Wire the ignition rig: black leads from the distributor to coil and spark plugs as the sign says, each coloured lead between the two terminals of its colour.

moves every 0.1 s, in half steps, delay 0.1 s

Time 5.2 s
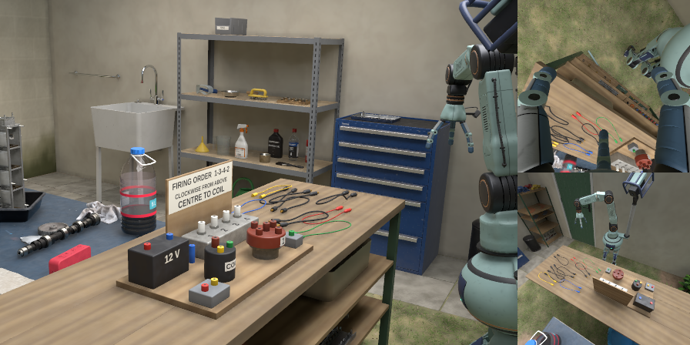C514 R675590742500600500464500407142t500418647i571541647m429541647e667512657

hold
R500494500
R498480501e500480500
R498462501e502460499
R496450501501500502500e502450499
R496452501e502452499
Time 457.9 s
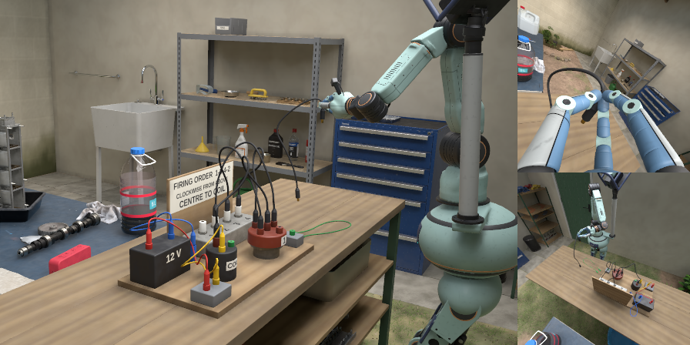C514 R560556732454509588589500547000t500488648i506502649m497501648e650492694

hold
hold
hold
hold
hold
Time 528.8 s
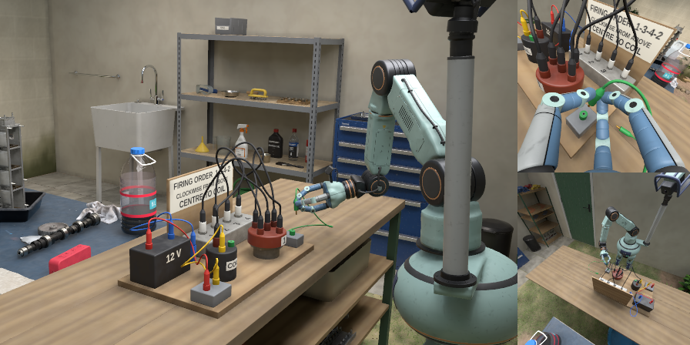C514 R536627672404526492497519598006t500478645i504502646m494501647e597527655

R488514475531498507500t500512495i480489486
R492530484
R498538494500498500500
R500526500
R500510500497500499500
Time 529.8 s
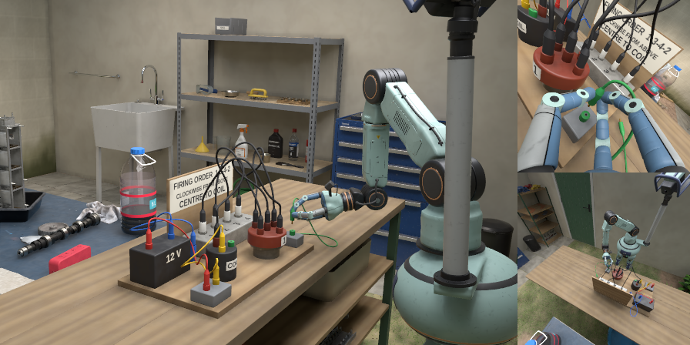C514 R533633667403522495495499600006t500478646i504501647m494501647e593533659

R504510505501500497500
R505522509
R505522507501500497500
R501516502
R500510500502500499500
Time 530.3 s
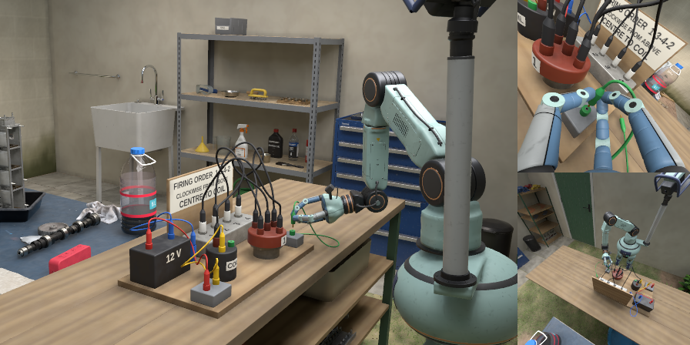C514 R534636668403524495495498600006t500478646i504501647m494501647e593536661

hold
hold
hold
R498502501
R498506501
R498510501
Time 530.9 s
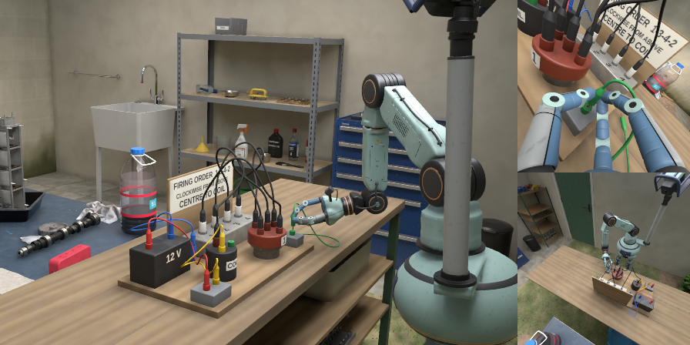C514 R534638668403524496495497600006t500478646i504501647m494501647e593537661

R498512501
R500512500
R500510500t500514494i479489484m523490484
R500508500t500516493i476487481m525488481
Rt500518492i474486479m527487479
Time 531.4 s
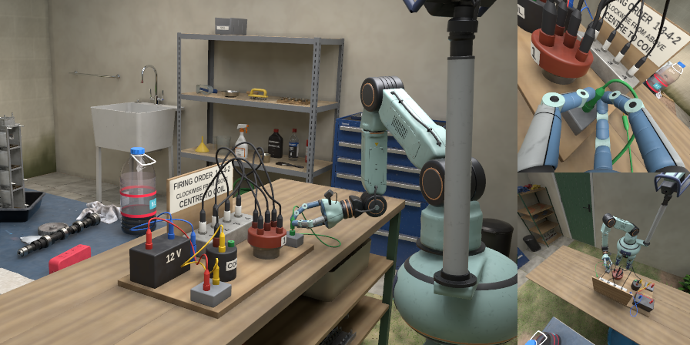C514 R534640668403524496495497600006t500478646i504501647m494501647e592539663

R500500500t500519491i473486477m528487477
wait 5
Rt500518491i474486478m528487478
Rt500522488i470484472m532485472
R500502500t500523488i469483471m533484471
R500508500i468483470m533484470
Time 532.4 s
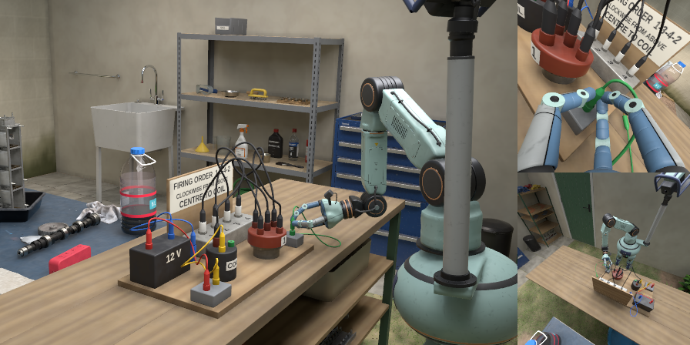C514 R534640668403524496495497600005t500478645i504501647m494500647e592539663

R500512500t500526486i466481466m536482466
R500514500t500529483i463480460m538481460
R498516501t500532479i460479454m540480454
R498516501
R500514500t500532480
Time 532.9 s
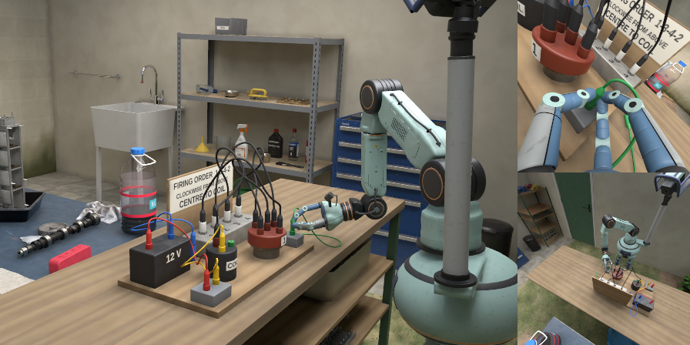C514 R534642668403523496495498600004t500479645i505501647m495500646e592541664

Ri459478453m540479454
R498512501t500529483i460479457m538480458
Rt500523488i462480463m534481465
Rt500519490i466482468m530483470
R496506501t500516493i469484474m527485476
R496502501t500512495i473487480m523488482
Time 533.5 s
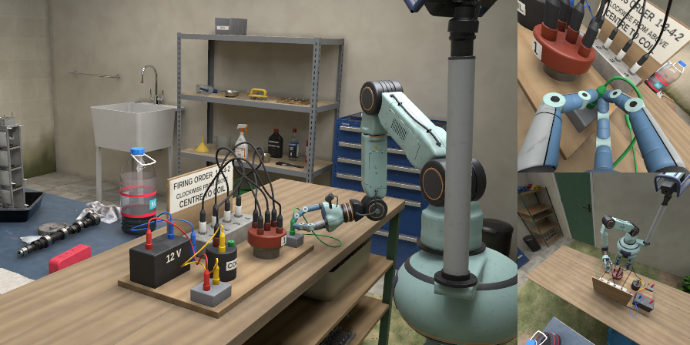C514 R534643668403523496495498600003t500481643i507501647m497501646e592542664

R496500501t500509497i478490485m518491487
Rt500505499i483493490m514494491
Rt500501500i489496494m508497495
Rt500501500
Ri489496494
Rt500486500i502503499m496504500
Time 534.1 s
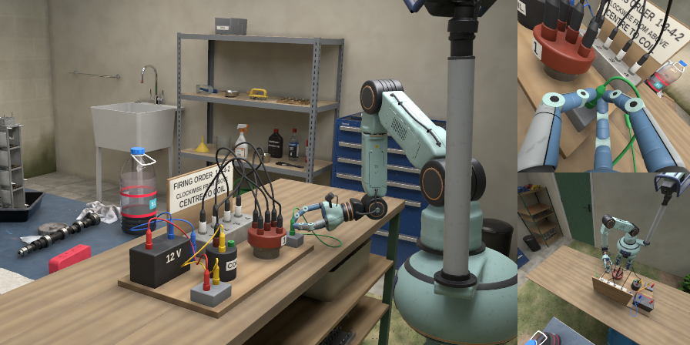C514 R534642668403524495495498600006t500479645i506502648m495501647e592541664

Rt500480499
Rt500480498
Rt500495501
Rt500504502
R500500500t500507503
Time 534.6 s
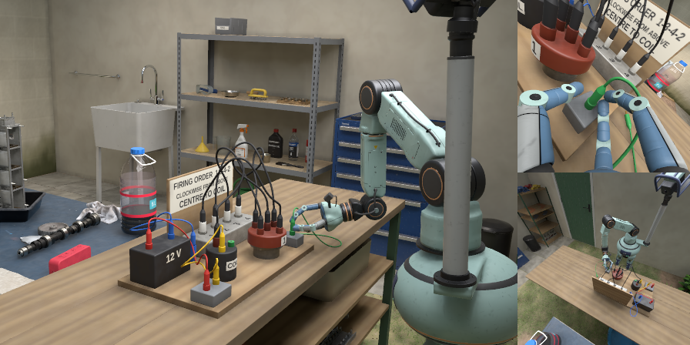C514 R534643668403524496495497600023t500460645i508505647m491504647e592542664

hold
hold
Rt500501500
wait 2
R528490500496508500500
R555474498492514497500
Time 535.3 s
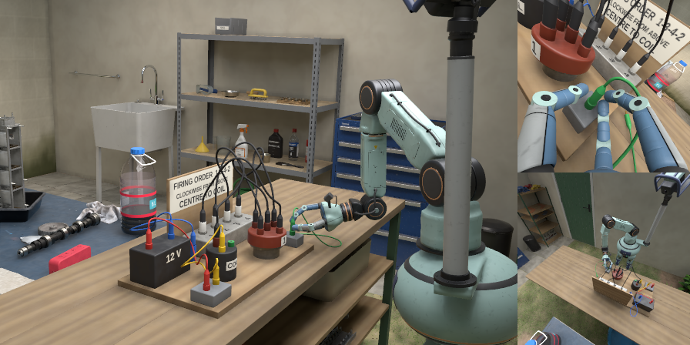C514 R534642668403524496495498600020t500466647i508505647m491504647e592542664

R568448493494518496500
R565430490499516498500
R541430495516500498500
R515444505533480496500
R497458514537472496500
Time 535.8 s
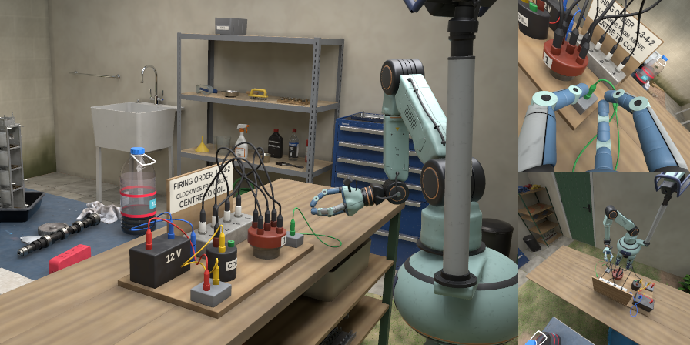C514 R549627667404527505504493600020t500466647i508505647m491504647e604526657

R490468519539468496500
R486478520541468495500
R485482523541468495500
R485486521538468494500
R483490522538466494500
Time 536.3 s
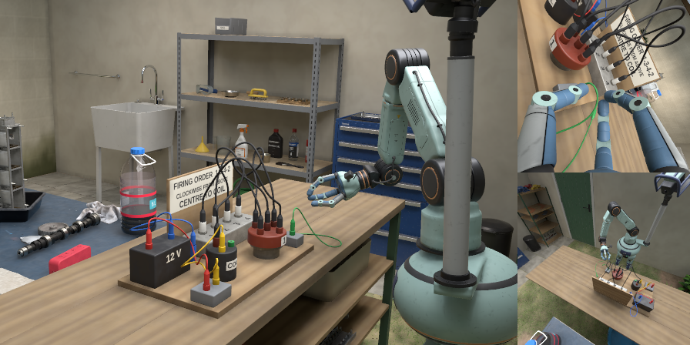C514 R546620672406533488474457587020t500466647i508505647m491504647e605519651

R481492522538466494500
R482494520538468494500
R484496519538468494500
R482498520538468492500
R482498520536468493500
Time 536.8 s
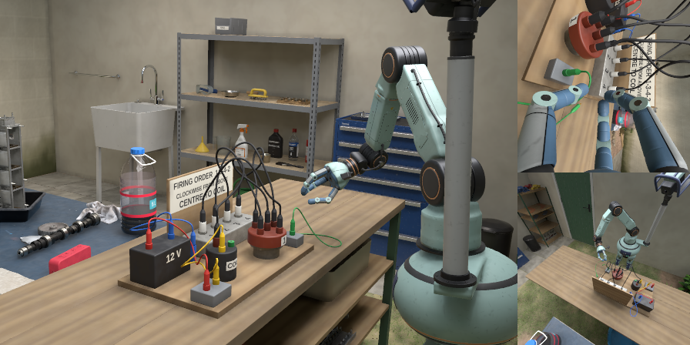C514 R542619677415546474447434553020t500466647i508505647m491504647e602517648

R481500518536466493500
R481502518538464492500
R482504515538464492500
R482506515536466493500
R482508515534466493500
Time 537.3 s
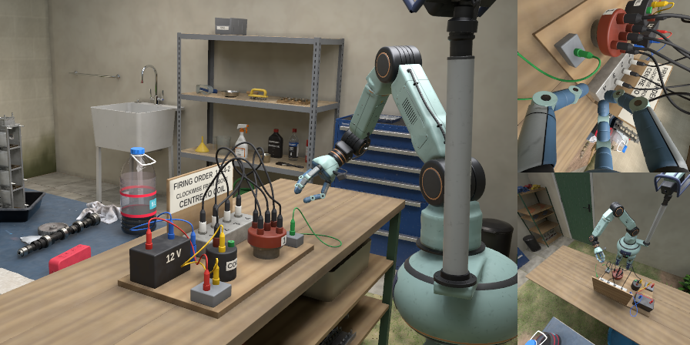C514 R537620682430563467432427508020t500466647i508505647m491504647e598517646

R482510515533464491500
R480510514535462491500
R482510514533464491500
R484512513531464492500
R482514514533462491500
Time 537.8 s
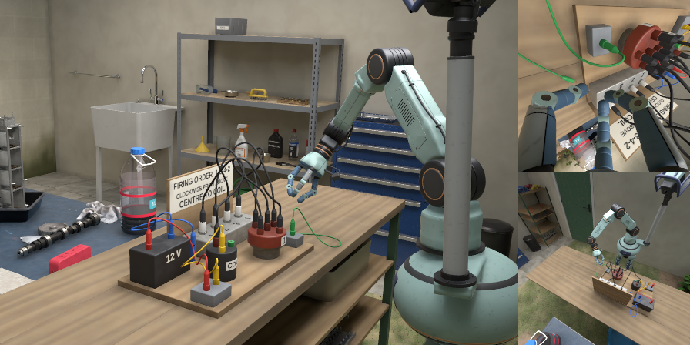C514 R533623686447578468432438461020t500466647i508505647m491504647e592518645

R481516512531462492500
R483516511531460490500
R483516511529460491500
R483518511529460491500
R482520509529460491500
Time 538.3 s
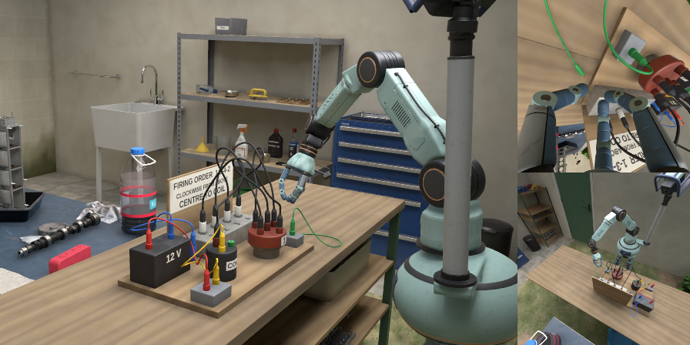C514 R528628689465590475450460423020t500466647i508505647m491504647e586521644

R482520509529458491500
R485524510526458490500
R485526510524458489500
R484530508524458489500
R486532508524458489500
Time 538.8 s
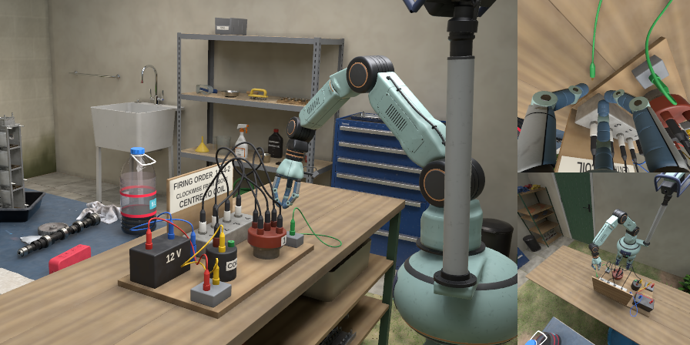C514 R524635693482598488484485402020t500466647i508505647m491504647e578524643

R489534504521458488500
R491536504517460489500
R494536502513466490500
R497540499508480493500
R497540499500494496500
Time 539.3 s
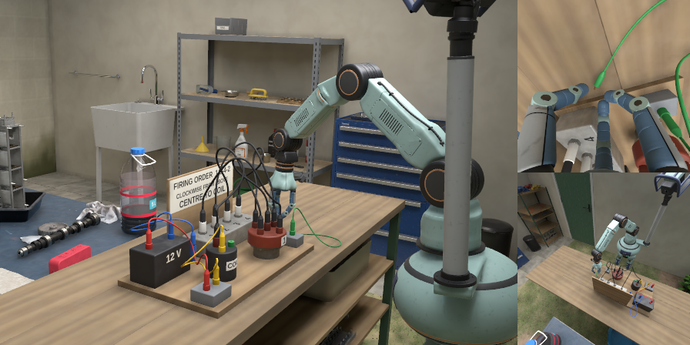C514 R522645694494600500519501402020t500466647i508505647m491505647e571529642

R498526501
R500510500499500498500
hold
hold
hold
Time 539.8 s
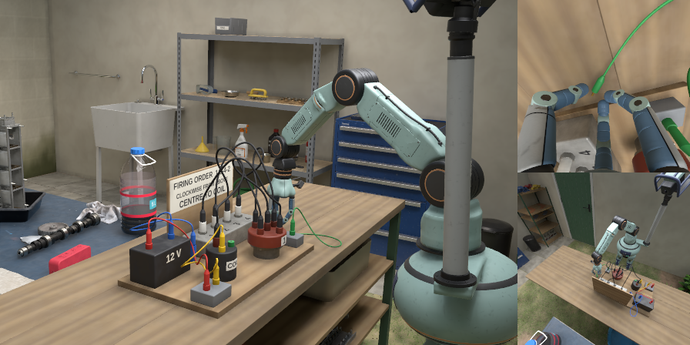C514 R522649694496600499520500402020t500466647i508505647m491505647e569533643

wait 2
R500512500
R499524498500498500500
R499532498
R499536498501496497500
R499532498
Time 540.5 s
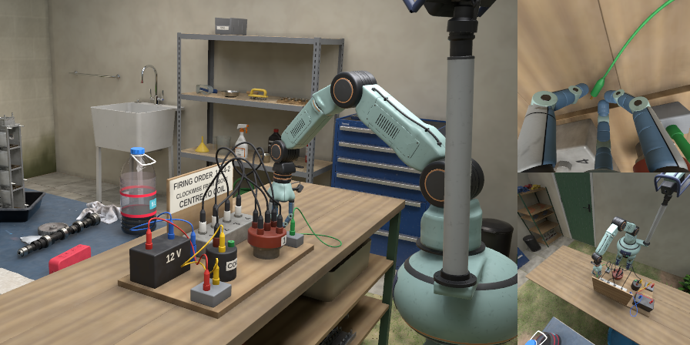C514 R522654694496600499521500402020t500466647i508505647m491505647e568536644

R499524498
R500512500
hold
hold
hold
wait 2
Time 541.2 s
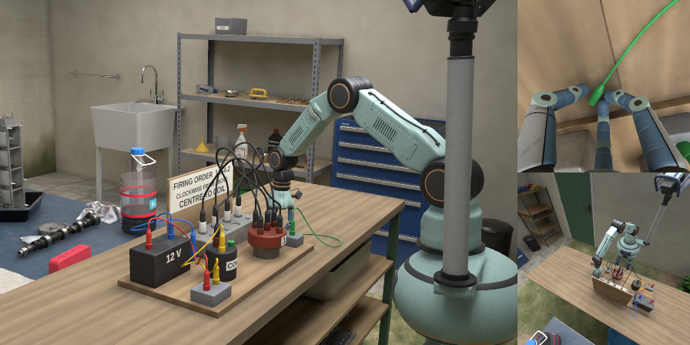C514 R522659694497600500522500403020t500466647i508505647m491505647e566539645

hold
R500506500t500505500i495497500m505498500
R500510500
R500508500t500505500
Rt500505500
Rt500505500
Rt500505500
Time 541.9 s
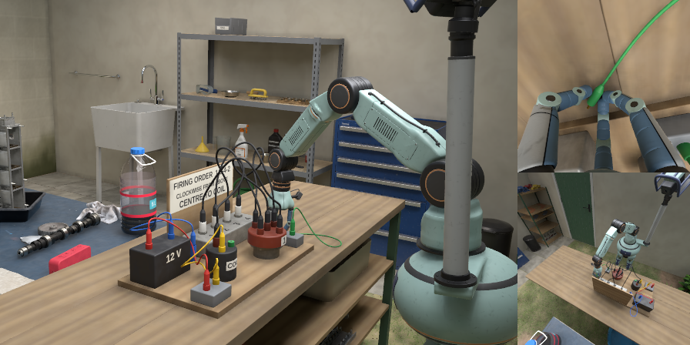C514 R522660693497600500522500403012t500472647i506503648m493503648e566539646

Rt500506500
Rt500507497i488494493m512494493
Rt500515493i479488485m522488485
Rt500521489i472484476m529484476
Rt500520490m528485477
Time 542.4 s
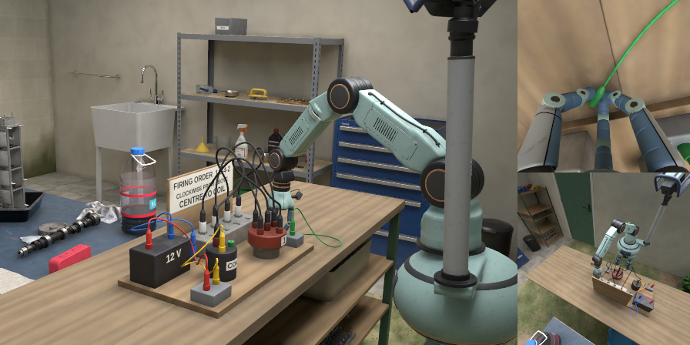C514 R522660694497600500522500402007t500478646i505502647m494502647e566539646

Ri472485477m528485477
hold
hold
R506476498
R513446495500504500500
R522432489500522500500
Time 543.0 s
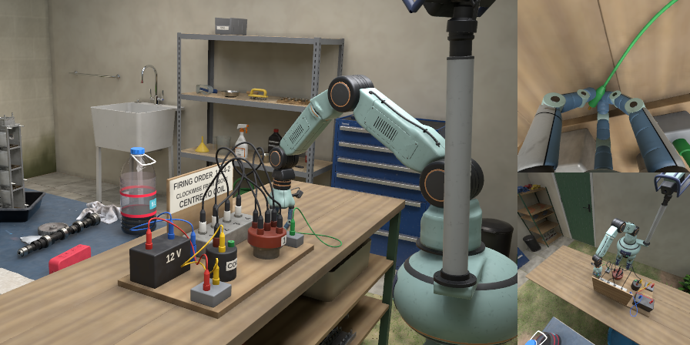C514 R523656693497600500522500402006t500478646i505502647m495502647e567538645

R530438482500540500500
R534444478500550500500
R537452473499552498500
R539460472499552498500
R539466472498552501500
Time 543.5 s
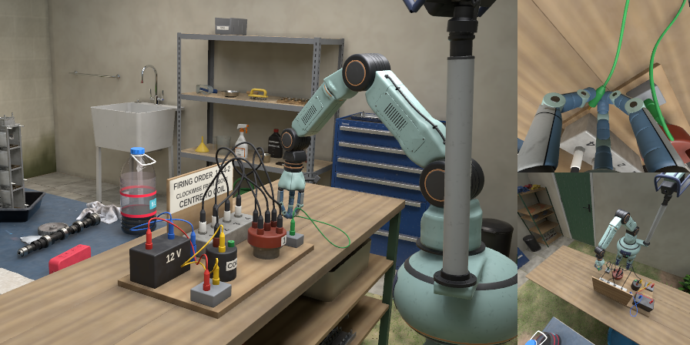C514 R531641687497600501481501402006t500478646i505502647m495502647e575523638

R538468470498552501500
R537470468499552498500
R532474466499552498500
R529476463499552498500
R523480461499552498500
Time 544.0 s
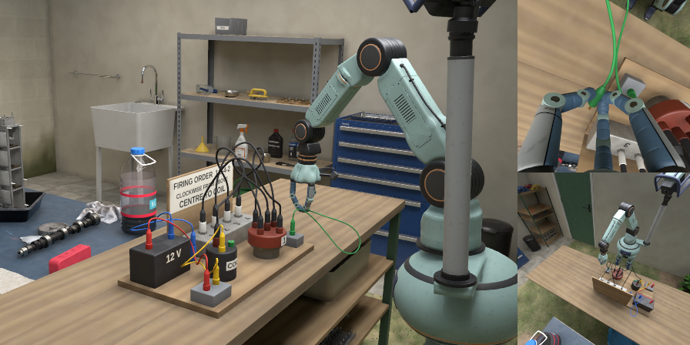C514 R541633679498600502437500423006t500478646i505502647m495502647e582512629

R520482458500552500500
R515484456498550501500
R512486453498552501500
R505488453499552498500
R501490452499552498500
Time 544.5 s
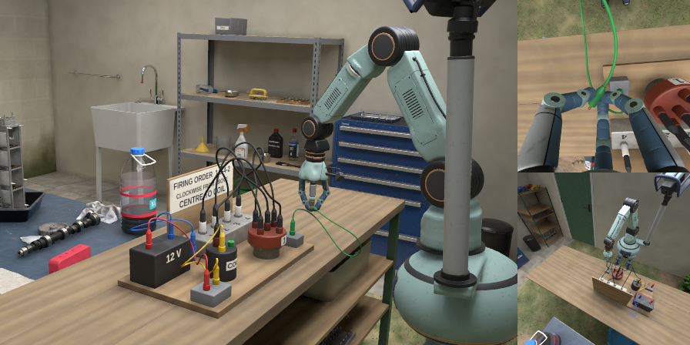C514 R546628666499600503407500462006t500478646i505502647m495502647e588505620

R498494449500552500500
R494496451498552501500
R491498450498554501500
R489500450500552500500
R488500451500552500500
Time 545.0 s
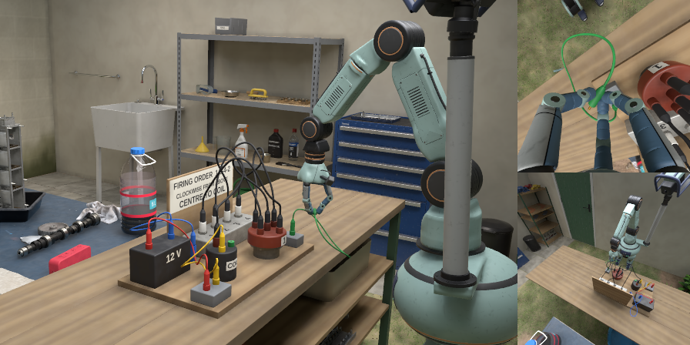C514 R544627653500600503401500511006t500478646i505502647m495502647e589501613

R485498450498552501500
R485498450498552501500
R482498449500552500500
R480498448499552498500
R478498449498552501500
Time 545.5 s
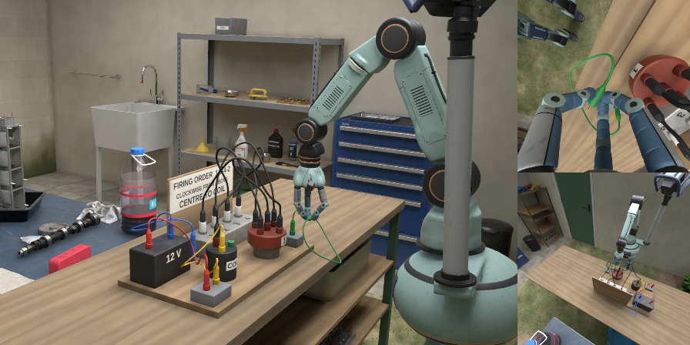C514 R540626639502600503418500557006t500478646i505502647m495502647e589500607

R474496450498552501500
R472496449497552503500
R471496453492548512500
R473494457485542523500
R473494459479534528500
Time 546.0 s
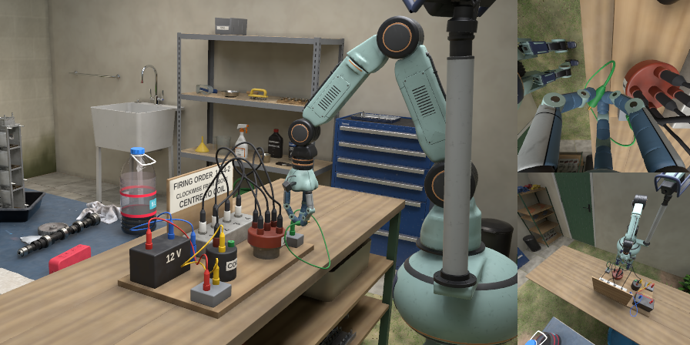C514 R532625625497600498453500588006t500478646i505502647m495502647e588499603

R472494461473526525500
R468494467464512518500
R465494471455500515500
R462494474450496520500
R465496477451498523500
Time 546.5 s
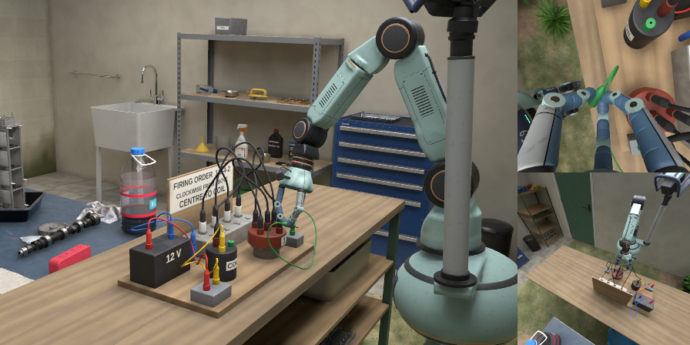C514 R523623614477592469465522591006t500478646i505502647m495502647e588500605

R468496478453502529500
R469494480457504534500
R468494483461506539500
R468496483465510542500
R466496485471516541500
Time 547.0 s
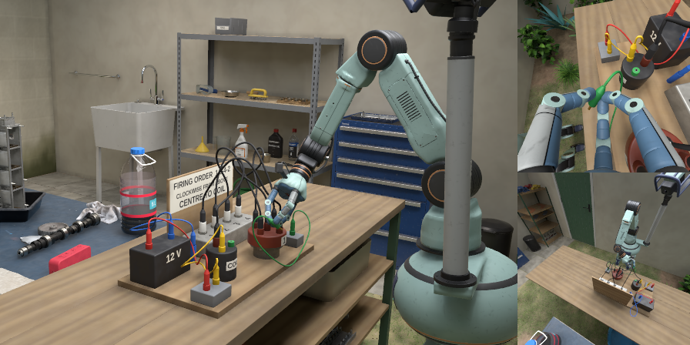C514 R513621608452562438457544579006t500478646i505502647m495502647e580507617

R464494486476518544500
R463492488484522547500
R464492490494526545500
R463492493501528542500
R461494494510528541500
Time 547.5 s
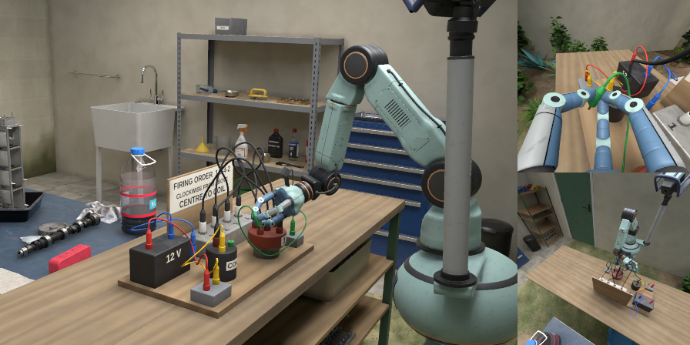C514 R502618605421526444455537581006t500478646i505502647m495502647e570517625

R462496496518528540500
R464500497525528536500
R469504497526526529500
R474510499524522523500
R476522505516514513500
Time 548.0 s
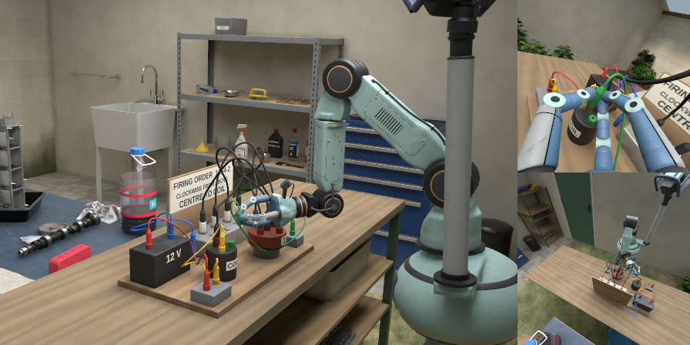C514 R492617604405506469470507595006t500478646i505502647m495502647e559526621

R480530510507508506500
R488520509
hold
hold
hold
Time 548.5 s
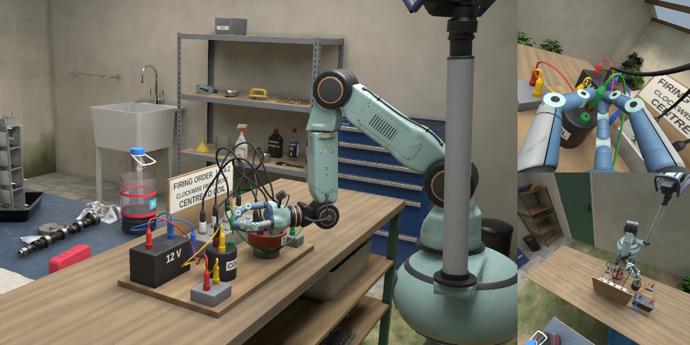C514 R489622606403503475475500597006t500478646i505502647m495502647e553533621

hold
hold
hold
R499510503
R495520504502500499500
R495520504
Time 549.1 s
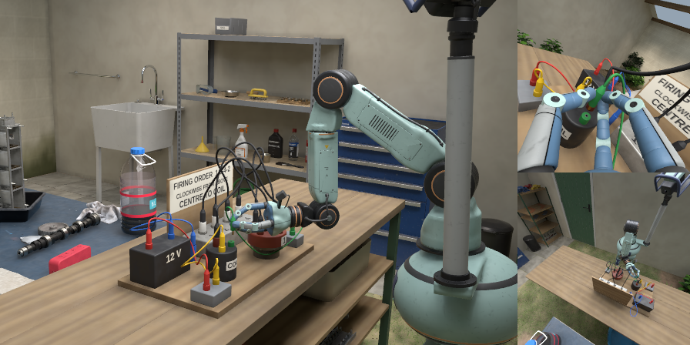C514 R489622606403503475475501597006t500478646i505502647m495502647e552534621

R499516503
hold
R500502500
hold
hold
R498502501
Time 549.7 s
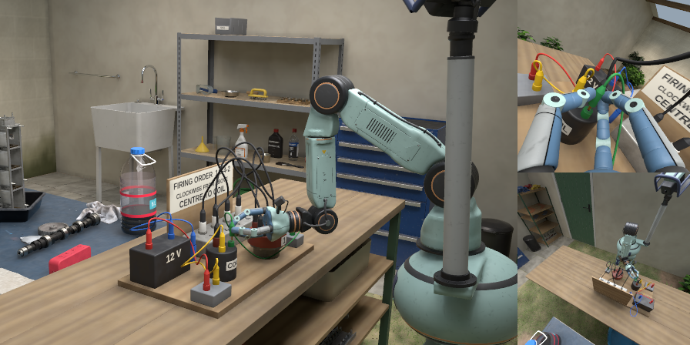C514 R488626607403504475475500597006t500478646i505502647m495502647e550537622

R496506500
R496510500
R498510501
R500510500
R502512499
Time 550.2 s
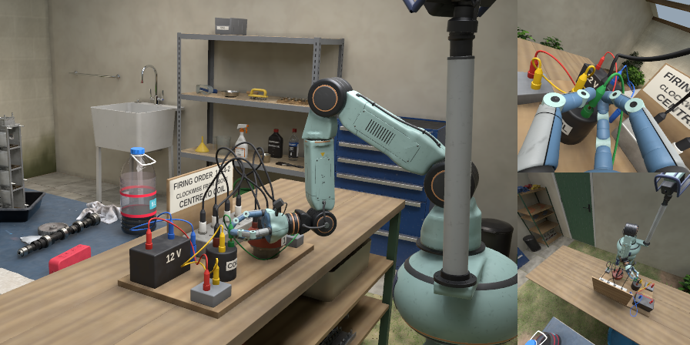C514 R487628607403503475475500597006t500478646i505502647m495502647e550539623

R500500500
R498498501500500500500
hold
hold
hold
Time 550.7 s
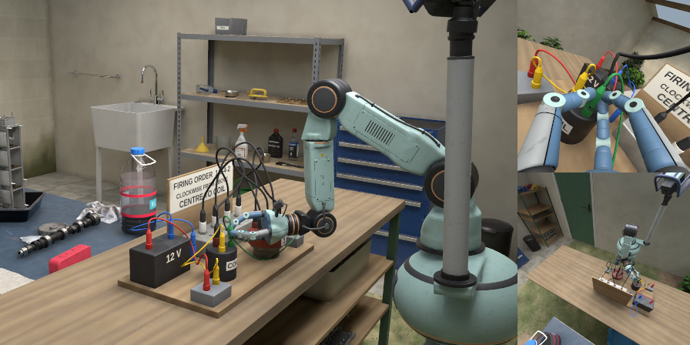C514 R487628607403503475475500597005t500478646i505501647m495501647e549540623

hold
Rt500521490i471485476m529485476
R502498499t500531481i462479459m539479459
R504500499t500533478i460478453m541478453
R504504499t500533478
R502508499
R500512500i460478453
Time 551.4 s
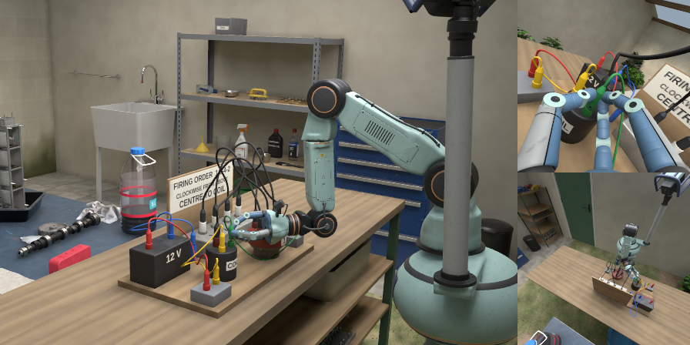C514 R488628607403503475475500597004t500480645i504502646m495502647e549540623

R500516500
R502518499
R500520500
R498520501
hold
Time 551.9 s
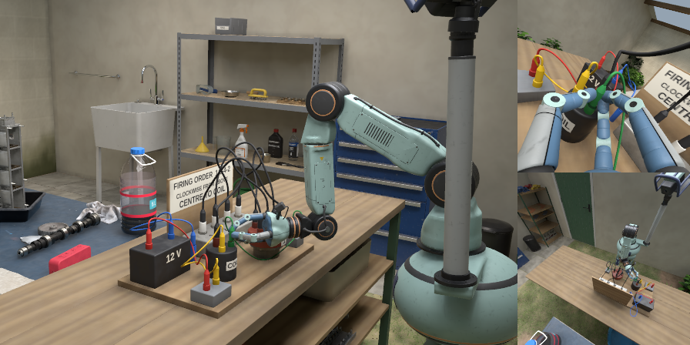C514 R488630607403502474474500597004t500479645i506501647m497501646e548542623

R500512500
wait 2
R500508500
R500504500
R500502500
hold
